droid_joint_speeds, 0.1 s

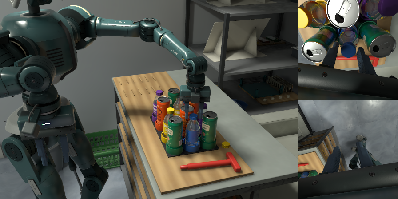R joints 133 86 -120 111 -82 101 -96, 361 -428 333, 0 0 -100, -85 -53 0, 36. L joints 89 17 -106 58 -82 76 -37, 584 125 169, -1 0 -100, 98 21 0, 41. Torso joints 465. Base. Camera 744 -871 763, -29 84 -46, 95 32 -2

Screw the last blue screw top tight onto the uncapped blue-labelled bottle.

[0.00, 0.00, 0.00, 0.00, 0.00, 0.00, 0.00, 0.67, 0.02, -0.03, -0.05, -0.03, 0.03, 0.00, 2.15, 0.63, 0.000, 0.000, 0.000, 0.00]
